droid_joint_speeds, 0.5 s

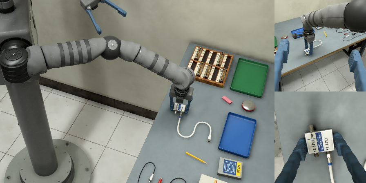R joints 90 -13 128 43 50 76 -114, 713 -244 820, 8 15 -99, 90 -44 0, 54. L joints 71 49 -57 143 73 -62 -136, 437 -9 1185, 50 -80 -34, -87 -45 -22, 124. Camera 243 -1366 2241, 15 66 -74, 98 -21 2

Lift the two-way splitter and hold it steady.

[0.12, -0.07, -0.05, 0.13, -0.01, 0.09, 0.17, 0.65, 0.00, 0.00, 0.00, 0.00, 0.00, 0.00, 0.00, 0.00]
